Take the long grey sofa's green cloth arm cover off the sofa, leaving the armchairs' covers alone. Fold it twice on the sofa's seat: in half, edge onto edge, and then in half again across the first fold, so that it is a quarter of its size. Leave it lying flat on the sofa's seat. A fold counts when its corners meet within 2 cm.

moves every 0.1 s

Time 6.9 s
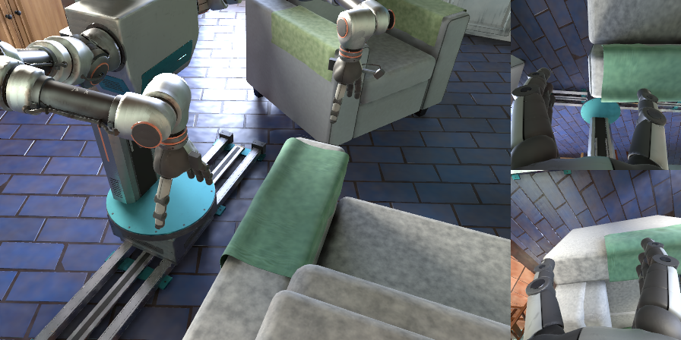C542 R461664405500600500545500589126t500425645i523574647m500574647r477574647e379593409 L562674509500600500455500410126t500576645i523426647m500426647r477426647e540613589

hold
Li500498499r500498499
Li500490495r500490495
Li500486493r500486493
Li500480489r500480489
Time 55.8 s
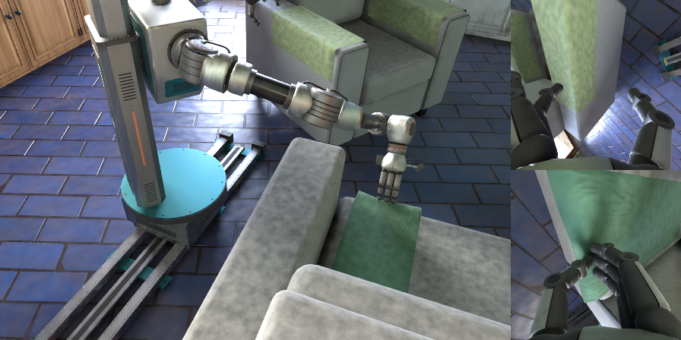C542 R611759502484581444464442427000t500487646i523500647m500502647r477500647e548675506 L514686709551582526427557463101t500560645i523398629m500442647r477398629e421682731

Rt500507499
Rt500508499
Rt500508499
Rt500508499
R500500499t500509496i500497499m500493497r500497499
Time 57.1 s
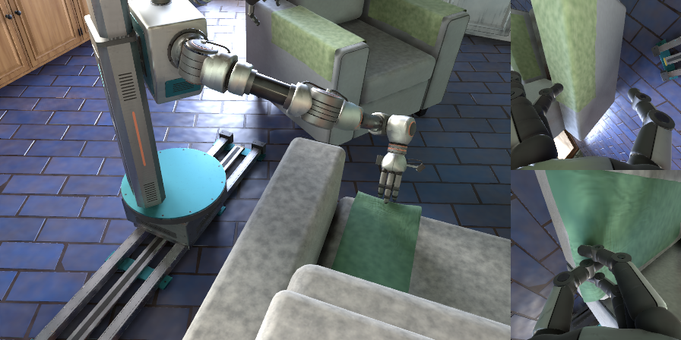C542 R611759502483581444463442427000t500504641i523485638m500512651r477485638e548675506 L514686709551582526427557463101t500560645i523398629m500442647r477398629e421682731

Rt500491504i500518508m500491496r500518508
Ri500519508m500492496r500519508
hold
Rt500526483i500488494m500473487r500489494
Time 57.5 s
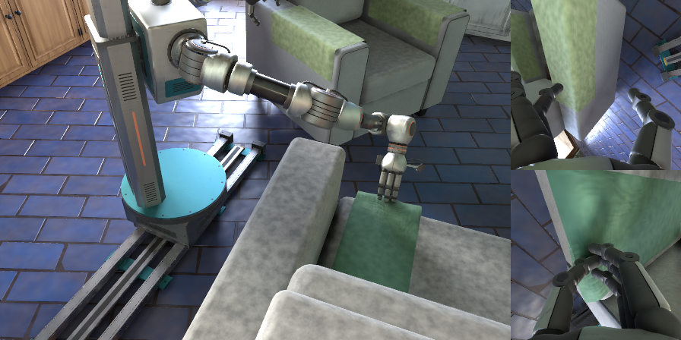C542 R611759502484581444464442427000t500497644i523501646m500510649r477500645e548675506 L514686709551582526427557463101t500560645i523398629m500442647r477398629e421682731

Rt500528481i500483492m500473487r500483492
hold
Rr500493497
Rt500519485i500498500
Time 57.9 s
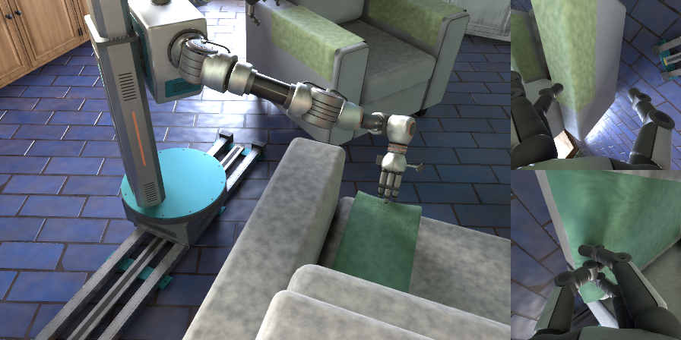C542 R611759502484581444464442427000t500506641i523485639m500513651r477485638e548675506 L514686709551582526427557463101t500560645i523398629m500442647r477398629e421682731

Rr500500501
Rt500488504i500520508m500491496r500519508
Rt500489503m500492496
hold
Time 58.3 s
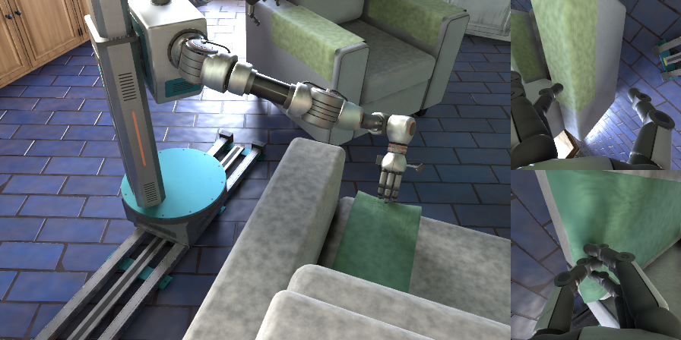C542 R611759502484581444464442427000t500499643i523497644m500511650r477496644e548675506 L514686709551582526427557463101t500560645i523398629m500442647r477398629e421682731

Rt500519488i500491496m500476490r500492496
Rt500527482i500482492m500474488r500483492
hold
Rt500522483m500471486
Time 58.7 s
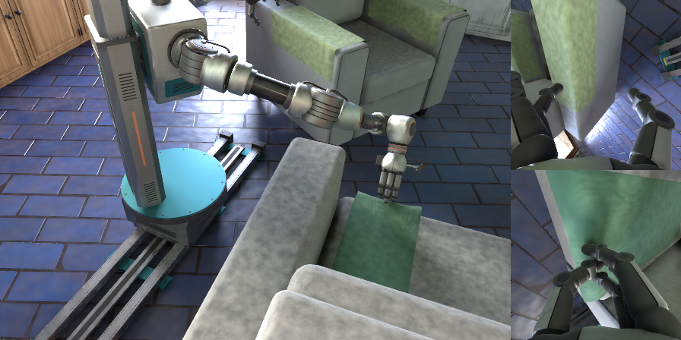C542 R611759502484581444464442427000t500505640i523487640m500512650r477487640e548675506 L514686709551582526427557463101t500560645i523398629m500442647r477398629e421682731

Rt500519486i500497499r500497499
hold
Ri500501501r500501501
Rt500489503i500520508m500492496r500520508
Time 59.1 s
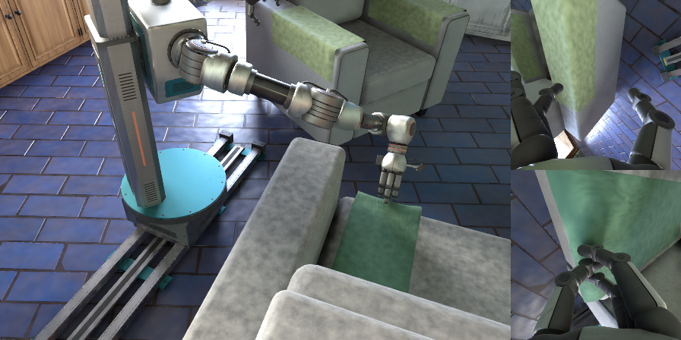C542 R611759502484581444464442427000t500504642i523485639m500513651r477485639e548675506 L514686709551582526427557463101t500560645i523398629m500442647r477398629e421682731

hold
Rm500493497
Rt500512494i500495499m500482493r500495499
Rt500524485i500484493m500476489r500484493
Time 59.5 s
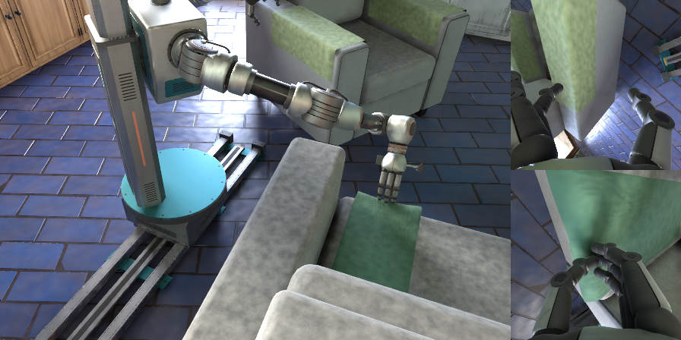C542 R611759502484581444464442427000t500495643i523502646m500509649r477502646e548675506 L514686709551582526427557463101t500560645i523398629m500442647r477398629e421682731

Rt500528481i500482492m500475488r500482492
Rm500473487
Rt500521484i500495497r500495497
Rt500520485i500499499m500471486r500499499
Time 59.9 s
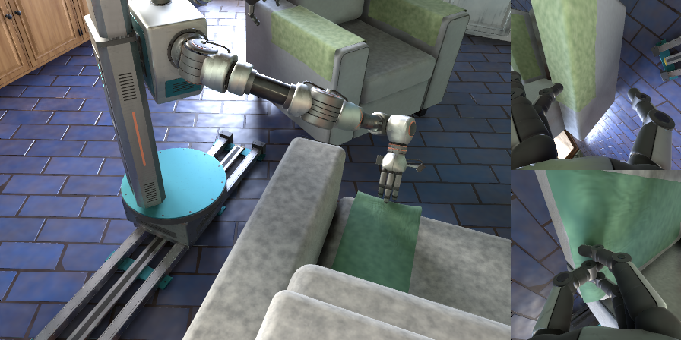C542 R611759502484581444464442427000t500505640i523485638m500512650r477485638e548675506 L514686709551582526427557463101t500560645i523398629m500442647r477398629e421682731

Rt500519486
Rt500489504i500520509m500493497r500520509
hold
Ri500517507r500517507
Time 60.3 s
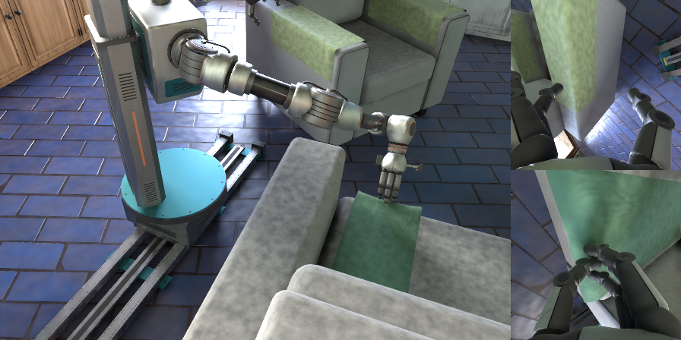C542 R611759502484581444464442427000t500500642i523492642m500511650r477492642e548675506 L514686709551582526427557463101t500560645i523398629m500442647r477398629e421682731

Rt500518490i500492497m500478491r500492497
Rt500528481i500482491m500474487r500482491
Rm500475488
Rt500523482i500491495r500490495
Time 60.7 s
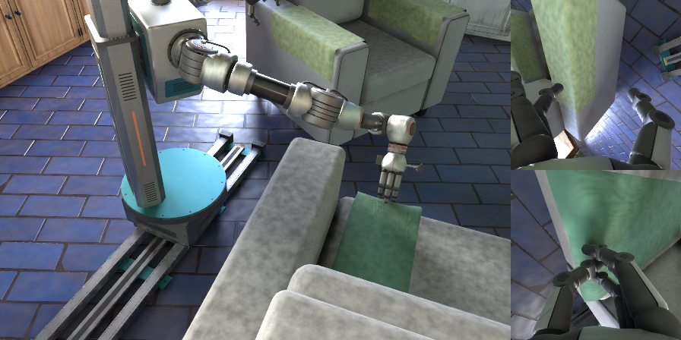C542 R611759502484581444464442427000t500504641i523487639m500511650r477487639e548675506 L514686709551582526427557463101t500560645i523398629m500442647r477398629e421682731

Rt500520485m500471486r500497499
Ri500500501r500500501
hold
Rt500490503i500519508m500492496r500519508
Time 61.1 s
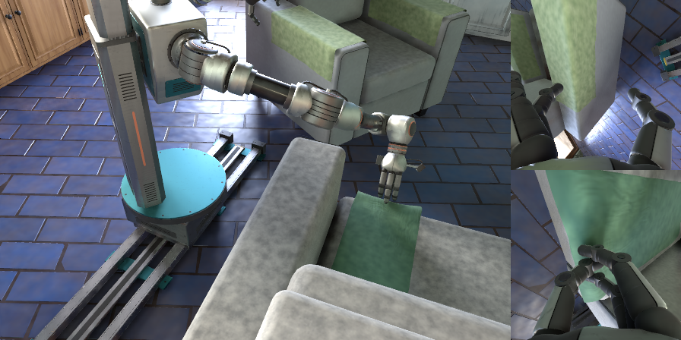C542 R611759502484581444464442427000t500503641i523485639m500512651r477485639e548675506 L514686709551582526427557463101t500560645i523398629m500442647r477398629e421682731

Rt500490503i500519508m500493496r500519508
Rt500490503
Rt500514492i500494498m500480492r500494498
Rt500527483i500483492m500475489r500483492
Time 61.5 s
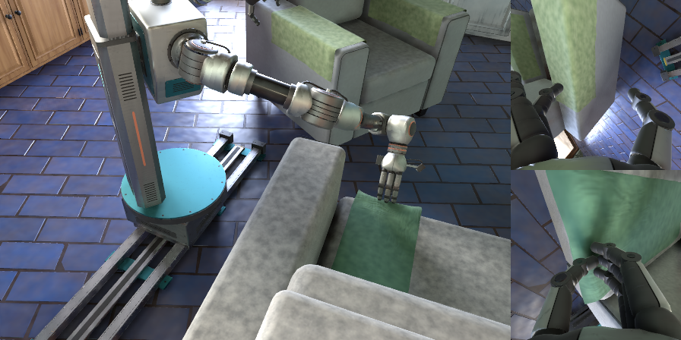C542 R611759502484581444464442427000t500496644i523501646m500509648r477501646e548675506 L514686709551582526427557463101t500560645i523398629m500442647r477398629e421682731

Rt500528481i500482492m500475489
Ri500490494m500473487
Ri500497498m500471486r500497498
Rt500519485
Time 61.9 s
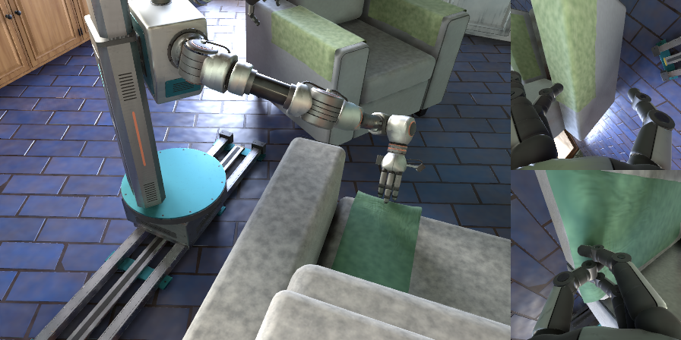C542 R611759502484581444464442427000t500505640i523485638m500512650r477485638e548675506 L514686709551582526427557463101t500560645i523398629m500442647r477398629e421682731

hold
Rt500489504i500519509m500492497r500519509
hold
Rm500493497r500517507
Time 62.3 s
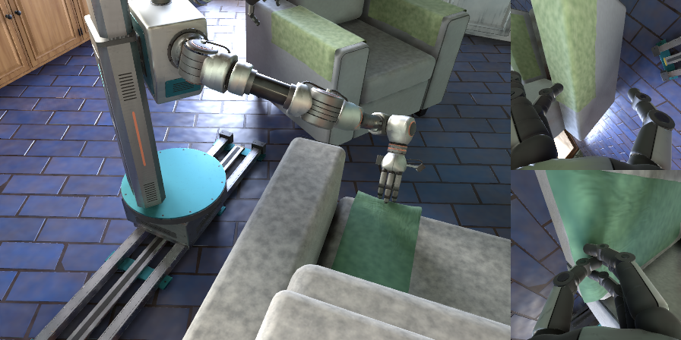C542 R611759502484581444464442427000t500500642i523492642m500512650r477492642e548675506 L514686709551582526427557463101t500560645i523398629m500442647r477398629e421682731

Rt500515491i500494497m500480491r500494497
Rt500527483i500483492m500475488r500483492
Rt500528481i500483492m500475488r500482492
Rm500473487r500490495
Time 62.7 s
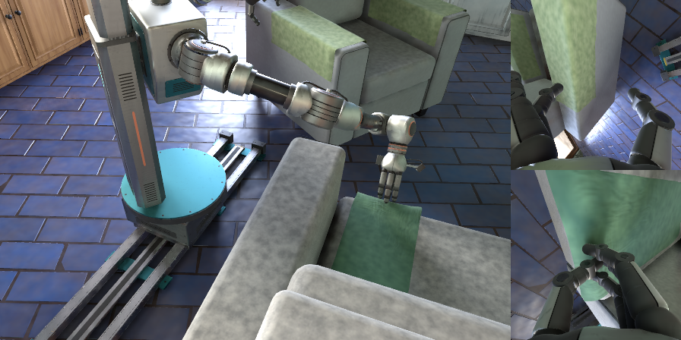C542 R611759502484581444464442427000t500504641i523488640m500511650r477488640e548675506 L514686709551582526427557463101t500560645i523398629m500442647r477398629e421682731

Rt500520485i500497498m500471486
Rr500500499
hold
Rt500490503i500519508m500492496r500520508
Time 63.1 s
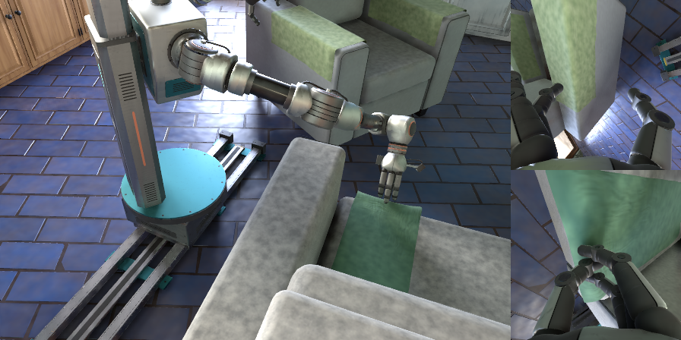C542 R611759502484581444464442427000t500503641i523485638m500512650r477485638e548675506 L514686709551582526427557463101t500560645i523398629m500442647r477398629e421682731

Rt500490503m500493496
hold
Rt500515491i500494498m500480492r500494498
Rt500527483i500483493m500475489r500483493
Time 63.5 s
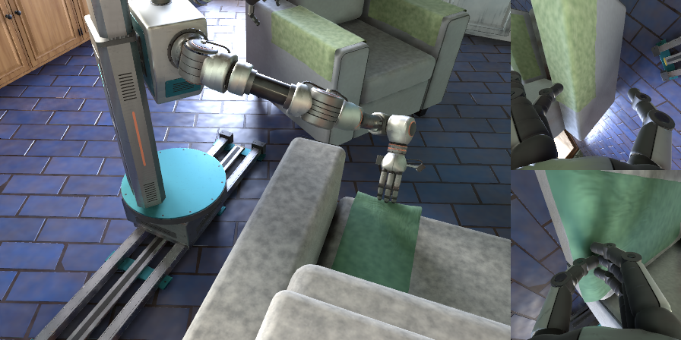C542 R611759502484581444464442427000t500495644i523502646m500509648r477502646e548675506 L514686709551582526427557463101t500560645i523398629m500442647r477398629e421682731

Rt500528481i500483492m500475489r500482492
Ri500490495m500473487r500489495
Rt500520485m500471486r500496498
Ri500499500
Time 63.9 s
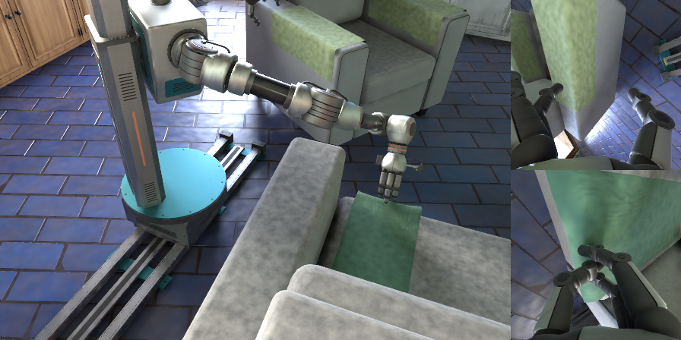C542 R611759502484581444464442427000t500505640i523485638m500512650r477484638e548675506 L514686709551582526427557463101t500560645i523398629m500442647r477398629e421682731

Rm500470486
Rt500489503i500520508m500492496r500520508
Rt500489503
Ri500517507m500493497r500517507
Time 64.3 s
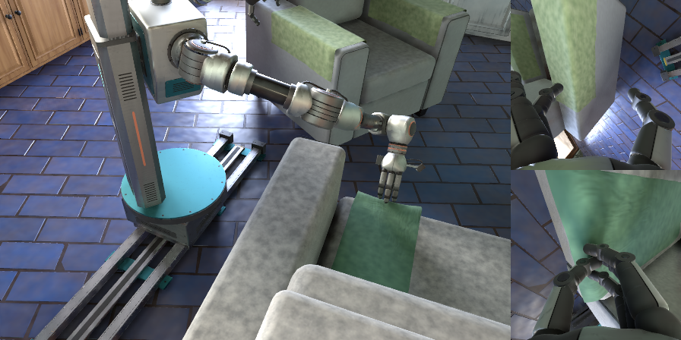C542 R611759502484581444464442427000t500498643i523497644m500511649r477496644e548675506 L514686709551582526427557463101t500560645i523398629m500442647r477398629e421682731

Rt500515492i500494498m500480492r500494498
Rt500527483i500483492m500475489r500483492
Rt500528481i500482492m500475489r500482492
Rm500473487r500490495
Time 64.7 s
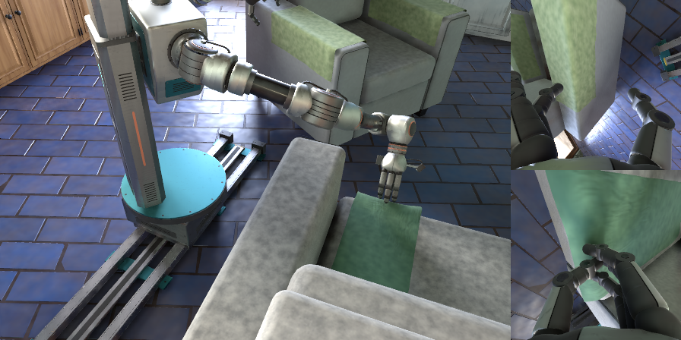C542 R611759502484581444464442427000t500503641i523488640m500511650r477488640e548675506 L514686709551582526427557463101t500560645i523398629m500442647r477398629e421682731

Ri500496498m500471486
Rt500520485
Ri500501500
Rt500490504i500520509m500492497r500519509
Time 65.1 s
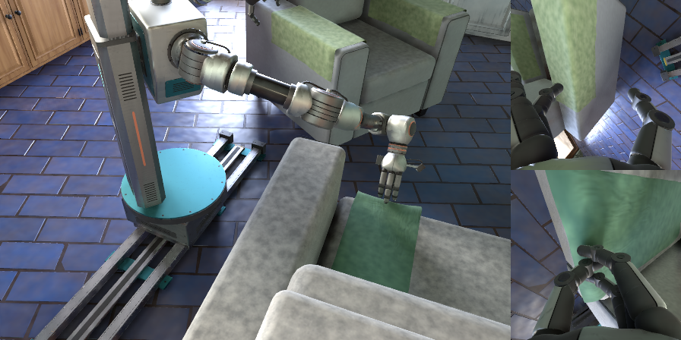C542 R611759502484581444464442427000t500504641i523484638m500512650r477485638e548675506 L514686709551582526427557463101t500560645i523398629m500442647r477398629e421682731

Rt500490503m500493496
Rt500490503i500517507r500517507
Rt500508495i500497499m500483493r500498499
Rt500521488i500486494m500478491r500487494
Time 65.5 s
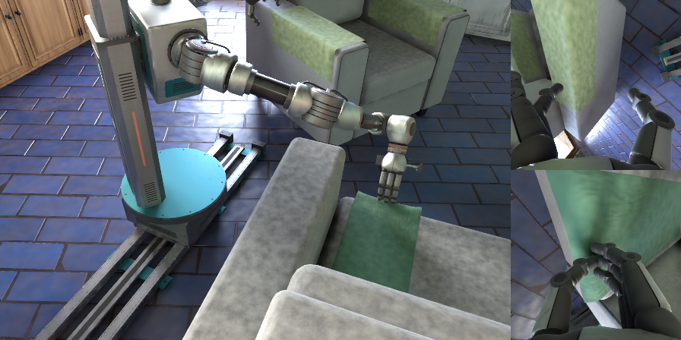C542 R611759502484581444464442427000t500495644i523502646m500509649r477502646e548675506 L514686709551582526427557463101t500560645i523398629m500442647r477398629e421682731

Rt500528480i500482491m500475488r500482491
Rt500523483i500489494m500475488r500489494
R500499501t500519487i500495498m500474488r500495498
R501499503499500500500t500518487
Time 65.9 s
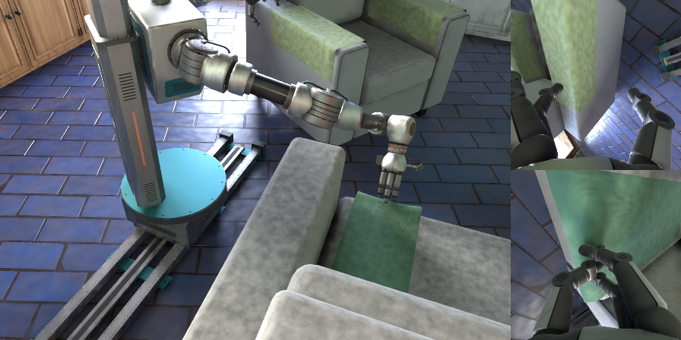C542 R611759502484581444464442427000t500504640i523486639m500511650r477486639e548675506 L514686709551582526427557463101t500560645i523398629m500442647r477398629e421682731

R502498505498500499500t500510494i500507503m500480491r500507503
R503498507498500499500t500498500i500514506m500488495r500514506
R503497508498500499500t500484503i500522506m500501497r500523506
R503498508498500499500t500490503i500513505m500494497r500513505
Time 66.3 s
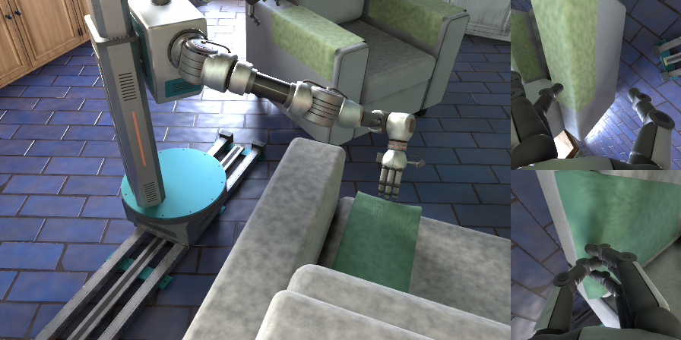C542 R612758505484580441463440429000t500499642i523497644m500511649r477497644e548676509 L514686709551582526427557463101t500560645i523398629m500442647r477398629e421682731

R503498506498501498500t500490502i500512503m500500498r500512503e503498509
R502499505498501499500t500465506i500517501m500511499r500516501
R501500504498500500500t500498499i500504501m500501500r500504501
R501501502498500500500t500502498i500501500m500500499r500501500
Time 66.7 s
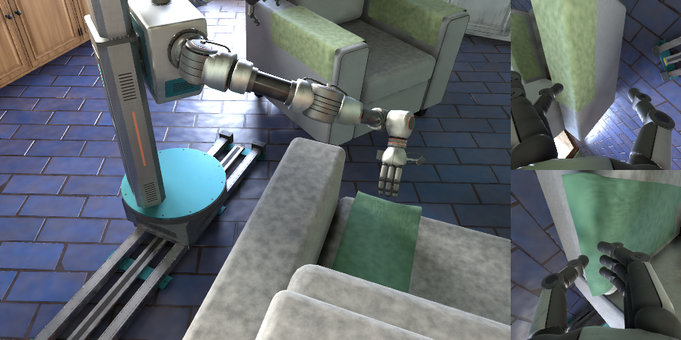C542 R613758507485578439461439431016t500480648i523512646m500513647r477512646e549676513 L514686709551582526427557463101t500560645i523398629m500442647r477398629e421682731

R501501500t500506496i500502500m500501500r500502500
R500502500499500500500i500503500
R499502499499500501500t500494499i500509500m500508500r500509500
R500502500498500501500t500499500i500503500m500502500r500503500
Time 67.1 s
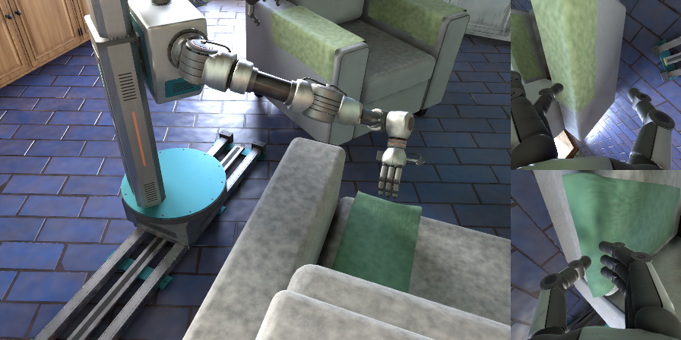C542 R613758507485577438462437432015t500483645i523515647m500516647r477515647e549677515 L514686709551582526427557463101t500560645i523398629m500442647r477398629e421682731

R500502500t500494500i500507500m500506500r500506500
R500503499499500500500t500497500i500503500m500502500r500502500
R500503499499500501500t500492500i500508500m500508500r500508500
R500502500499500501500t500498500i500502500m500502500r500502500
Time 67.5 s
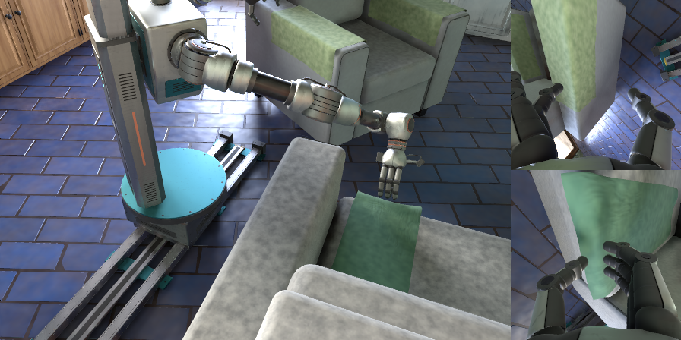C542 R613759506484575436462436434025t500478645i523520647m500520647r477520647e549679517 L514686709551582526427557463101t500560645i523398629m500442647r477398629e421682731

R500502500499500500500t500493500i500506500m500507500r500507500
R499502499498500500500t500498500i500502500m500502500r500502500
R499502499t500492500i500507500m500507500r500507500
R500503499t500498500i500502500m500502500r500502500
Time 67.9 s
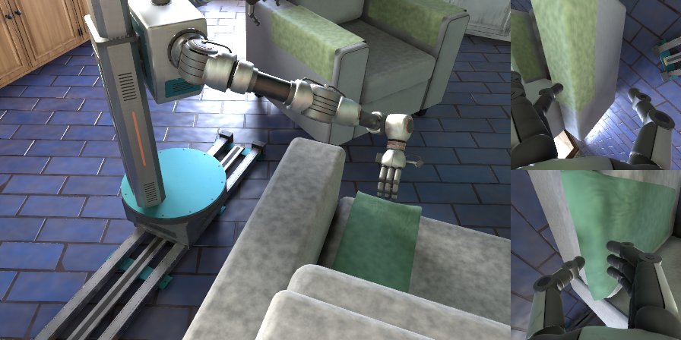C542 R612760506483574435462434435035t500473645i523525647m500525647r477525647e549680519 L514686709551582526427557463101t500560645i523398629m500442647r477398629e421682731

R500504498t500493500i500507500m500507500r500507500
R499504498t500498500i500502500m500502500r500502500
R499504497t500493500i500507500m500507500r500507500
R499504497t500498500i500502500m500502500r500502500
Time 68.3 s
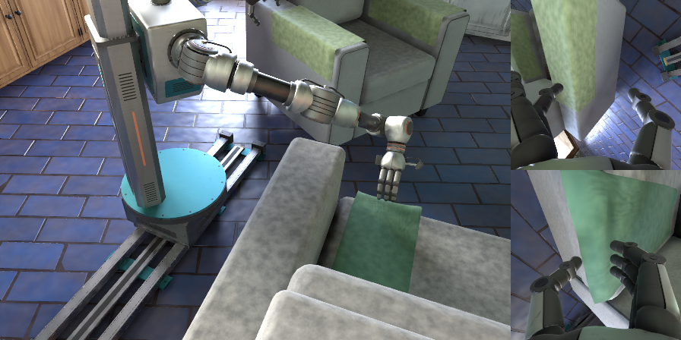C542 R612762505483574435462434435044t500468645i523530647m500530647r477530647e548681519 L514686709551582526427557463101t500560645i523398629m500442647r477398629e421682731

R499505498t500493500i500507500m500507500r500507500
R499504498t500498500i500502500m500502500r500502500
R499504497t500493500i500507500m500507500r500507500
R499504497t500497500i500502500m500502500r500502500
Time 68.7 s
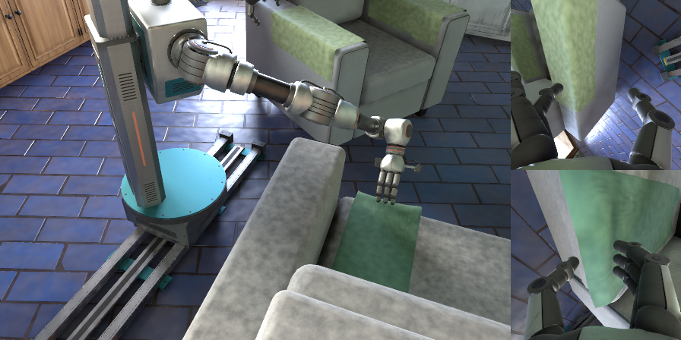C542 R612764504483574435462434435054t500464645i523535647m500535647r477535647e548682519 L514686709551582526427557463101t500560645i523398629m500442647r477398629e421682731

R499504498t500492500i500507500m500507500r500507500
R499505498t500497500i500502500m500502500r500502500
R499505497t500493500i500507500m500507500r500507500
R499504497t500497500i500502500m500502500r500502500
